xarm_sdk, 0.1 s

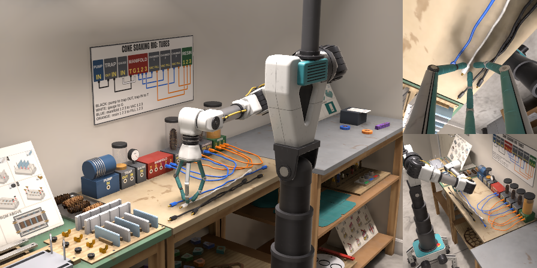R 389 85 879, -1 8 -100, -100 -9 0, 19, tips 0 -15 200, 14 8 199, -14 8 200. Base. Camera -890 1452 1634, 64 -72 -26, -75 -66 0
arm.set_servo_cartesian([388.6, 85.2, 879.1, 179.8, 4.6, -85.0])
arm.set_gripper_position(93)
arm.move_thumb(0.0, -15.5, 199.7)
arm.move_index(14.2, 8.3, 199.2)
arm.move_middle(-13.8, 8.3, 199.9)
base.move(0.0, 0.0, 0.0)

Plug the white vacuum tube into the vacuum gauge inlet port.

arm.set_servo_cartesian([387.4, 83.4, 864.4, 179.9, 4.6, -85.0])
arm.set_gripper_position(92)
arm.move_index(13.9, 8.2, 199.1)
arm.move_middle(-13.5, 8.2, 199.9)
base.move(-0.1, 0.0, 0.0)
